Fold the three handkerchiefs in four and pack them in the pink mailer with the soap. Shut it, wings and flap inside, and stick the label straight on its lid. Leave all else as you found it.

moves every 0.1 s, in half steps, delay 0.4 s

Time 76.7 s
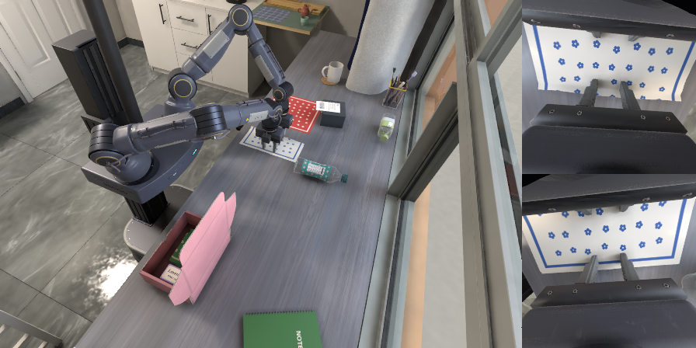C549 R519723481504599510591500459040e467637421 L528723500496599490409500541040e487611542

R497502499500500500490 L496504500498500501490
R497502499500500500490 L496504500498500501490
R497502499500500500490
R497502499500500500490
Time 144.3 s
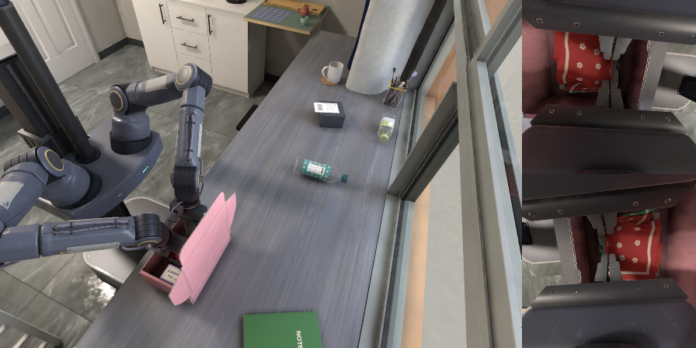C549 R445717359516594528591496459002e367634316 L450718371495598479409504540002e453625453

hold
L501500502
R495500503501498502500 L496502505501500502500
R486504508500498504500 L486504508502500503500
R483496510501500506500 L483494510503500505500e505504504
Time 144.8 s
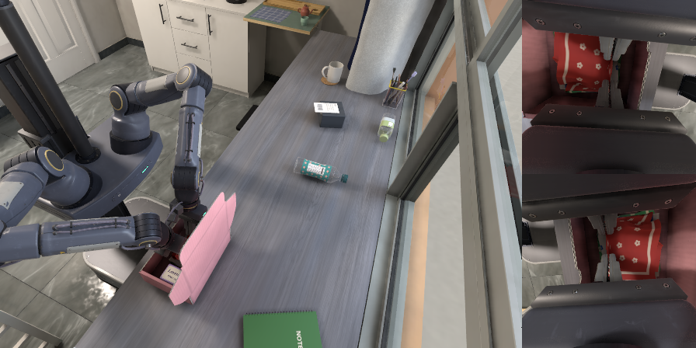C549 R445717359516594528591496459005e367634316 L450718371495598479409504540002e453625453

R484476509 L486474508e501496511
R490450503501500502500 L492450507
R497428499e483472507 L498428504
R502408496e484468509 L504410502
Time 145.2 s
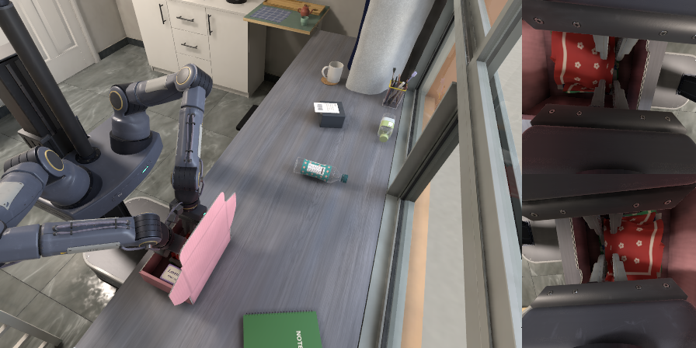C549 R444718359515595529592498460013e367634316 L449718371493598480409502540013e453625453

R505400493 L509400504
R504420495 L507418505501500502500
R502456499 L504456502
hold
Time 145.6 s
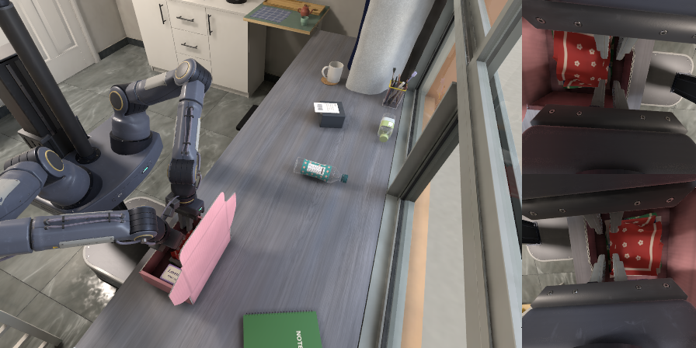C549 R442711360513595530592500460013e364629317 L447711372492598481409500540013e452622456

hold
hold
R500454496500500500527 L503460505498500501527
R501410490 L507418505
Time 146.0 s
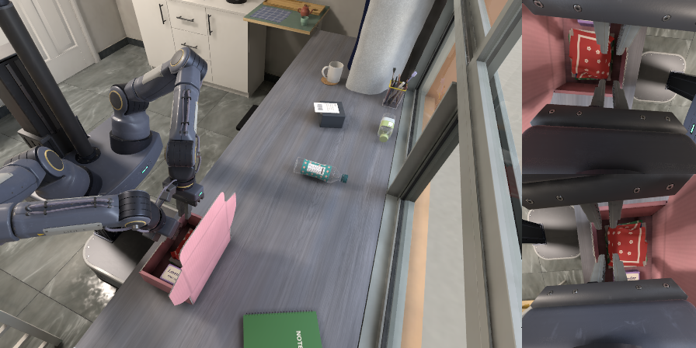C549 R443693358513595530592500460013e361623319 L449693373491598481408500540013e449616459

R501388490498500501500e493464520 L508398507499500498500
R502390487e498468520 L507400505
R504390486498500501500e501470522 L509402504
R504392486e506472522 L509404504
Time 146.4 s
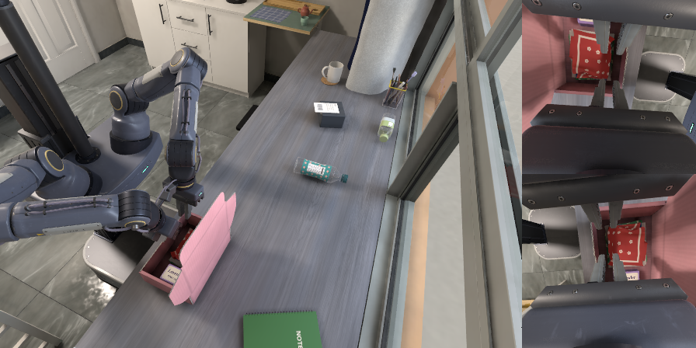C549 R443690358513595530592500460013e361621320 L449691373491598481409499540013e449615460

R506394474498500501500e514478520 L515400505
R509406456e522488515 L521406509
R514430432497500502500e533502509 L540420514
R520456410495502503500 L562434520498500501500
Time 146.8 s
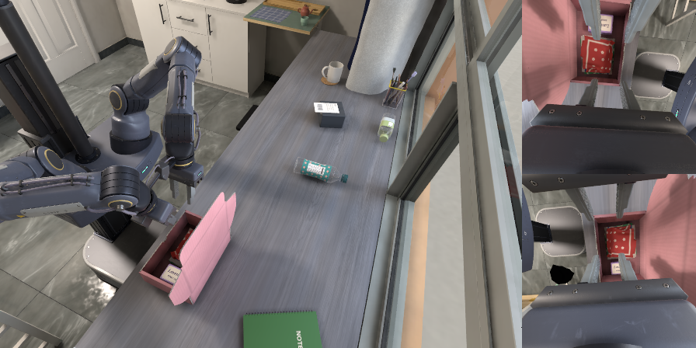C549 R444667355512595529592500460040e359614324 L451670373492598481409500540040e445608462

R523482399495502503500 L579462522
R523496392494500501500 L593482525
R523506392492500502500 L594502527
R523514395492500502500 L591514526497500499500
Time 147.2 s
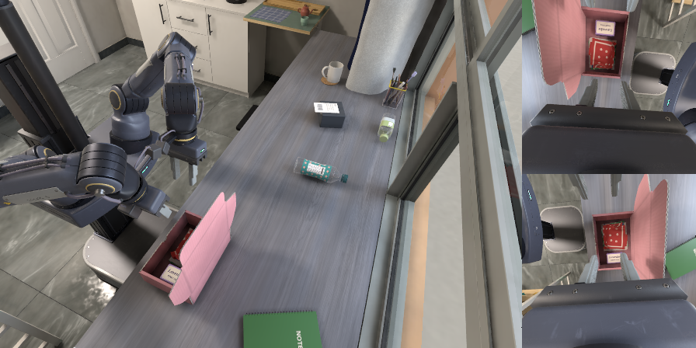C549 R446647345512595528592500460040e363610328 L457650375492598481409500540040e442605461

R521532403494500501500 L580536523
R519554416494500501500 L566556518
R514574448 L538570506
R510580478 L515570498e525530511
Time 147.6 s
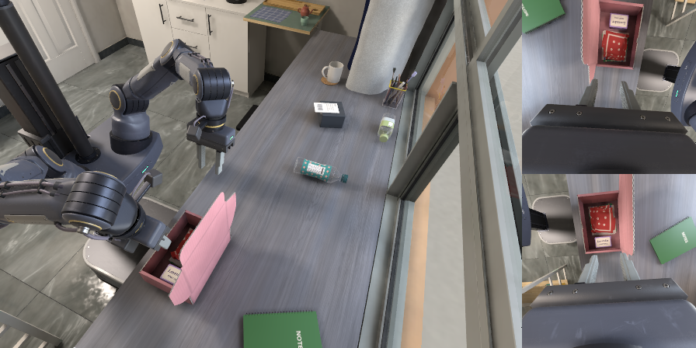C549 R451645323510596524591501460040e373615328 L475646379491598480409499540040e444610457

R504554495 L501546497
R501520502
hold
hold
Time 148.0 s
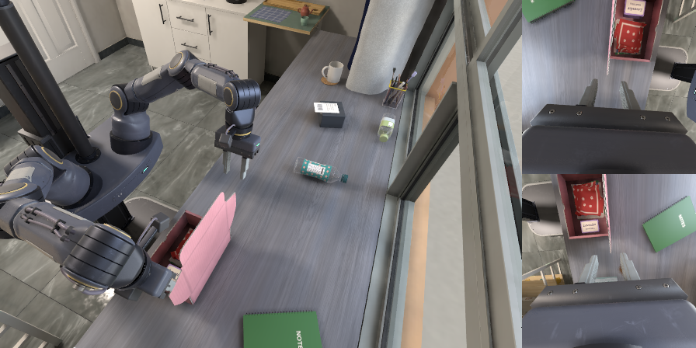C549 R454653306509597522591500459040e384624329 L488654382491597479409500541040e449617456

R498526508498500501500e491514489 L493524495
R496550514498502501500e477520476 L488550486
R499560514 L488562484
R502552512 L490554487
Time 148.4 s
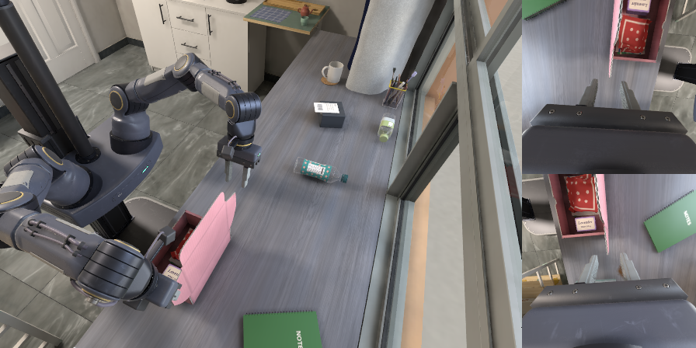C549 R455663305509597521591500460040e382626327 L489662381491597479409500541040e451619458

R503552514 L493552492
R503548514 L494548494
R501530509 L495532496
hold
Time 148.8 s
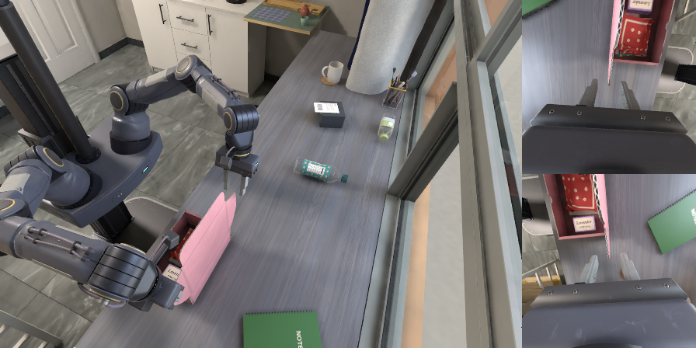C549 R455669306509598520591500459040e378628323 L488669379491597479409500541040e453621458

R498498504 L499498503
hold
hold
hold
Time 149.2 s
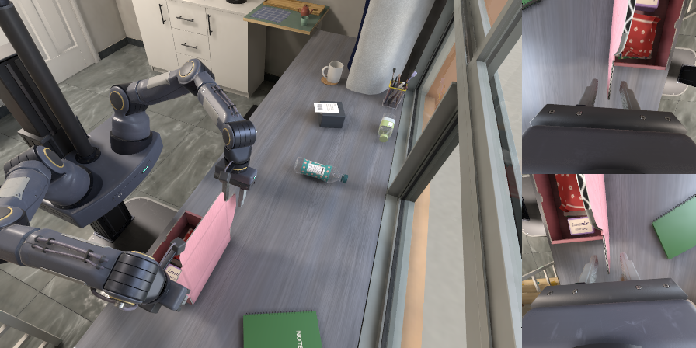C549 R456681308509598520591500459040e377631321 L487681377491597479409500541040e454624458

R499498503500500500494 L499498503500500500494
hold
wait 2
R498498501500500500494 L497498502500500500494
hold
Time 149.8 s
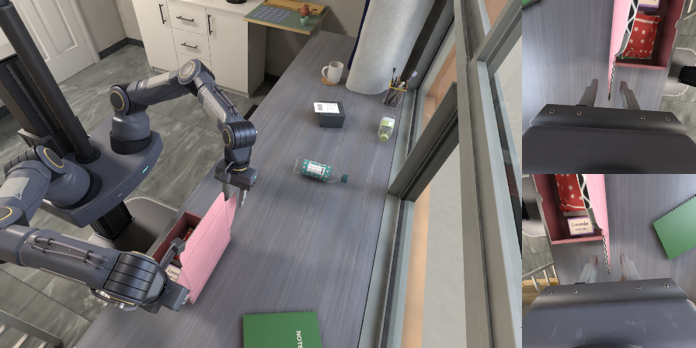C549 R456681308509597520591500459040e376631321 L487680377491597479409500540040e454624458

R498498504500500500494 L499498503500500500494
L499498503
R499496503500500500494 L499498503500500500494
hold
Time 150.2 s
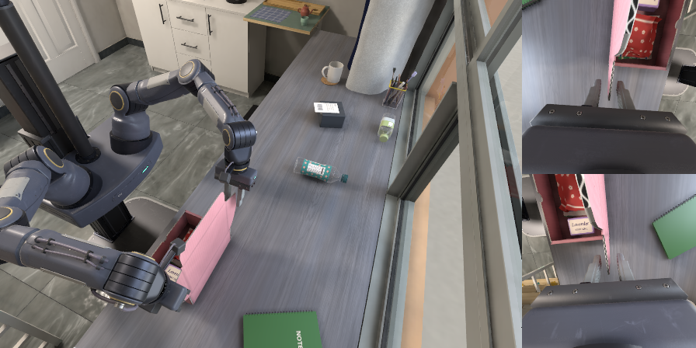C549 R456681308509597521591500459028e377631321 L487680377491597479409500541028e454624458

R499498503500500500494 L499500503500500500494
hold
R498498504499500498497 L498498504500500500497
hold
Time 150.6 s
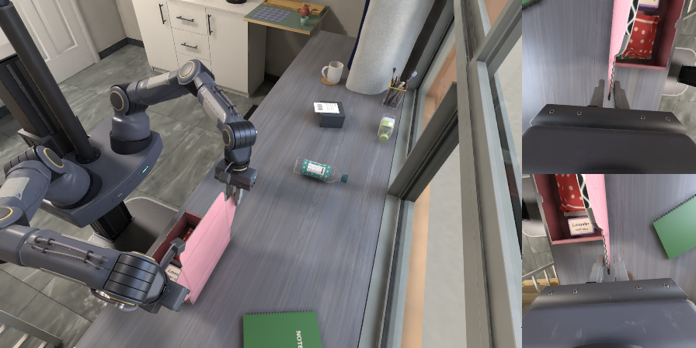C549 R456681308509597521591501459016e377631321 L487680377491597480409500540016e454624458

R498498501500500500497 L498498501499500498497
hold
hold
R499498503500500500504
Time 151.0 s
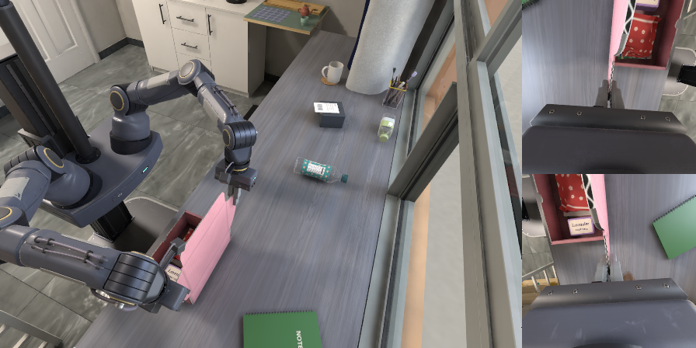C549 R456681308509597520591500459004e376631321 L487680377491598480409500541004e454624458

hold
L499500503498500501504
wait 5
R492498507500514500500 L493500504498484501500
R487498510500530500500 L488500507498470501500
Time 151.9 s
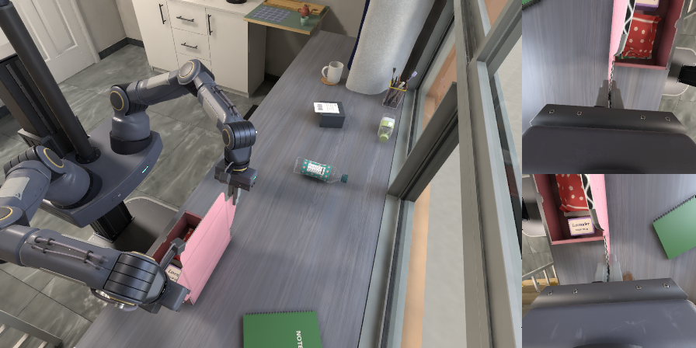C549 R456681308509597521591500459003e377631321 L487680377491597480409500541002e454624458

R485498511499538498500 L483500507498462501500
R486498512499538498500 L484500504498462501500
R486498512500538500500 L484500504498462501500
R487498514499538498500e471484498 L483500503499462498500
R487498514499538498500e469484499 L481502504499462498500
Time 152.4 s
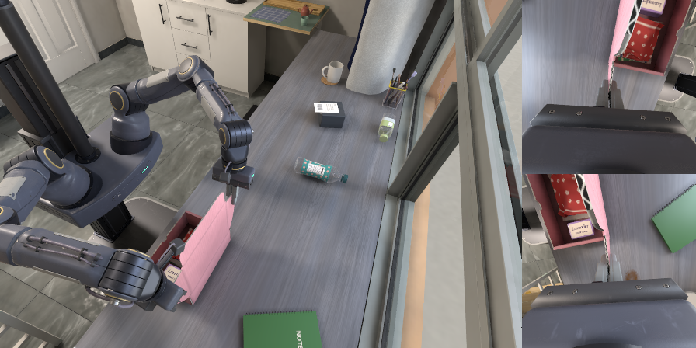C549 R455681309512597519585500447003e373630320 L485680377494597478404500528002e454622460

R487500514499538498500 L480502502499462498500
R488500516498538497500 L480502502499462498500
R488500516500536496500 L482502501498462497500
R489500518500538496500 L481502499496462498500
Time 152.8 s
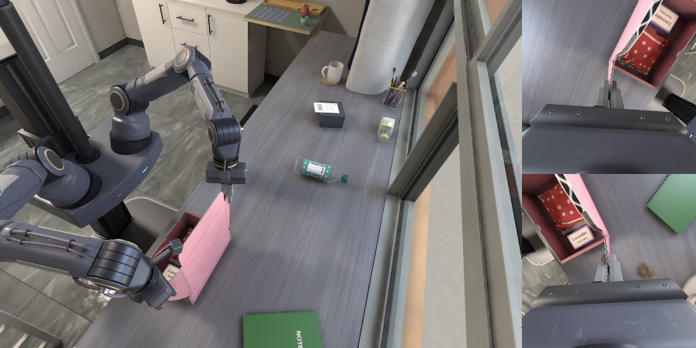C549 R452681311518597514567498426003e366625319 L482680378501597476400501500002e451617464

R489500518500538496500 L481502499496462498500e486484496
R492500518500538496500 L483502498496464498500e484484493
R492500518500536496500 L482502497496464498500e481484488
R492500518500536496500 L484502496496462498500
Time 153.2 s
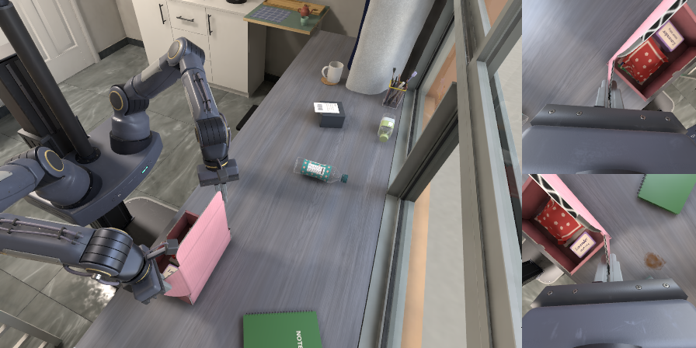C549 R450681314524597508544497410003e359620320 L479681378510596476404503473002e448611465

R492500518500536496500 L484502496496462498500
R495500519501536495500 L484504496495464499500
R497502518500538493500e495480515 L483504494495462499500
R497502518501536495500 L484504493495464499500
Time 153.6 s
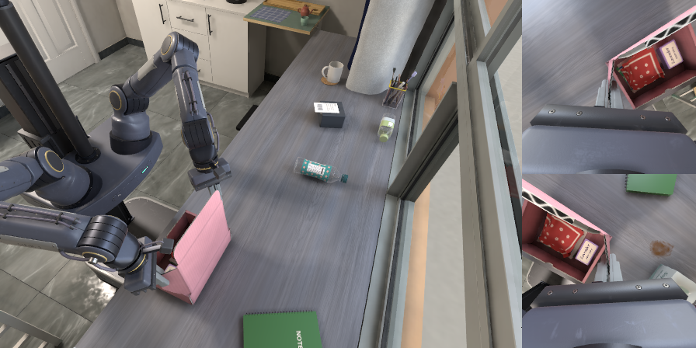C549 R448681317529596501518495402003e354614323 L475681377519595477415504448002e444606464

R498502517501536495500 L486504492495464499500
R498502517501536495500 L486504492495464499500
R498502517502536492500 L486504492492462498500
R497504518501536490500 L484506493491464496500
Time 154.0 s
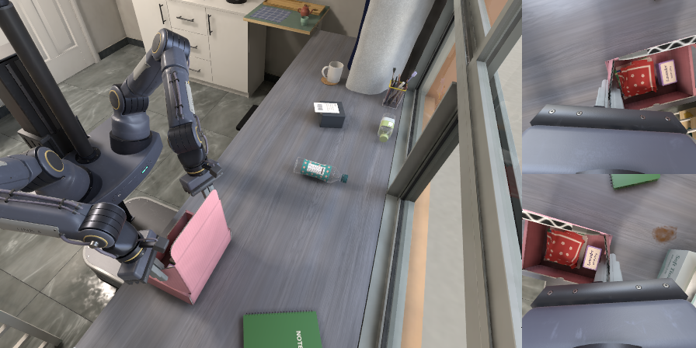C549 R447682320532594494494496400003e352608327 L472682376526594479430504429002e438602461

R492506518499534487500 L484508496489468493500
R487512517495522480500 L480514502488478484500
R482516513490510474500 L478520506486490476500
R478520510486504471500 L475522509486496471500e458478487
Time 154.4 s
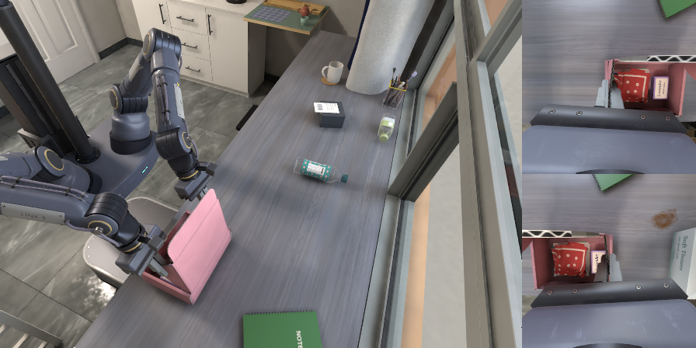C549 R447683323535592486465499406003e352603331 L469682374534592483455500411002e433600456

R479520507486500471500 L476524511488500470500
R479520507486498476500 L481522511490502474500
R482520508488498479500 L484520512492502477500
R484518509490498483500 L487518510493502479500
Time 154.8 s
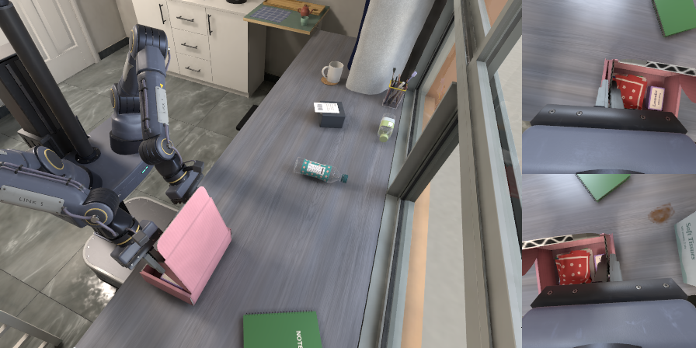C549 R444686326548584476452502412003e349597338 L466685374550584480467497406002e426596452

R485522506489498481500e483542450 L488520511493504476500
R482528505484494477500e475568424 L486526512493506472500
R487522505484494477500 L487522510492504474500
L491512505497502486500
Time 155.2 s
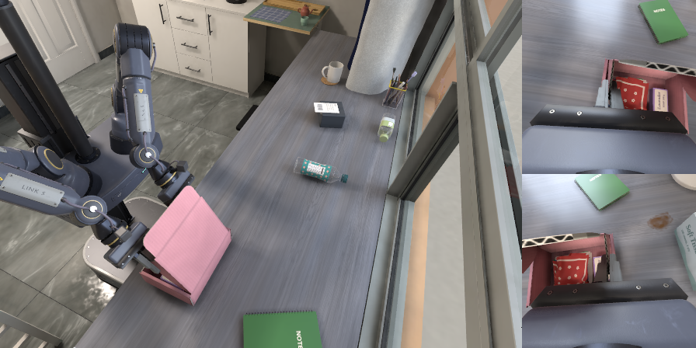C549 R440690328563572470454502411003e346594341 L462690375564572473465496407002e417593448

hold
R502496503500500500500 L499498503
hold
hold
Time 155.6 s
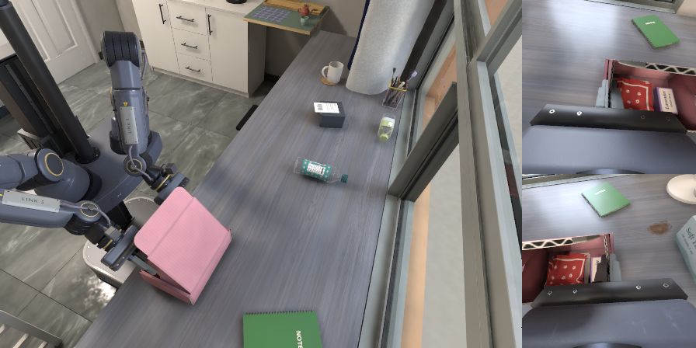C549 R437695328574558466458501409003e342605329 L459694377575558467461498408002e411595440

L498498501497500499540
L498498501497500499540
L498500501500500500540
L498500501500500500540
L499498503499500498540
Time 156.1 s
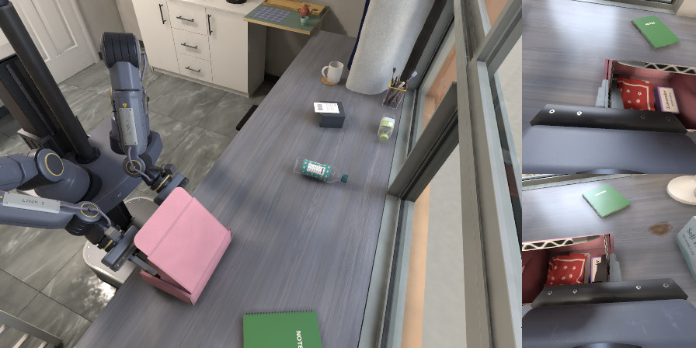C549 R438695328574558466458501409003e341607328 L459694377575558467460499408002e411595440

R499498503499500498500 L499498503499500498540
L499498503500500500540
L501498502500500500540
L501498502500500500535
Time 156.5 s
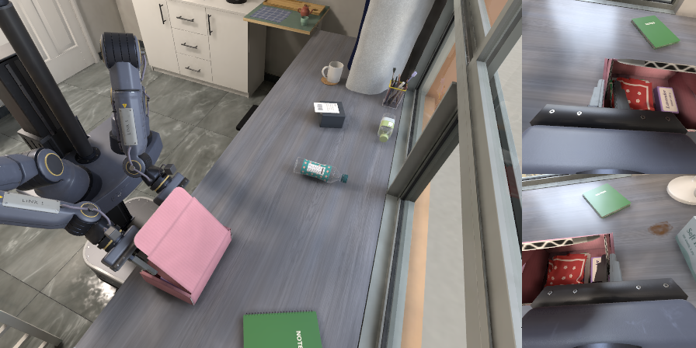C549 R438694329574558466458501409003e341607328 L459695377575558467461499408023e411595439

hold
hold
hold
hold
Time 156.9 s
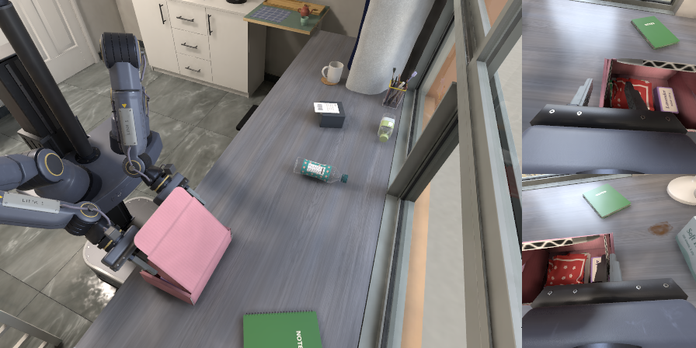C549 R438694329574558466458501409003e341607328 L459694377575557467460499408065e411595439

hold
L496496505
L489490509
L475480512
L460468518
L459464526498506497500
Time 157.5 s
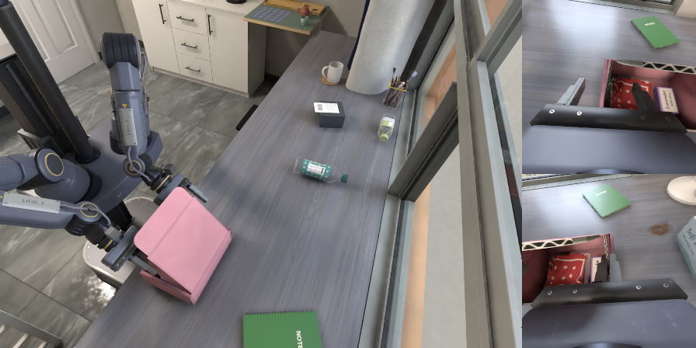C549 R438694329574558466458501409003e341607328 L459694377575557467460499408085e411595439

L471470530499518489500
L489480534501530481500
L504486535500540477500
L510490533499544475500
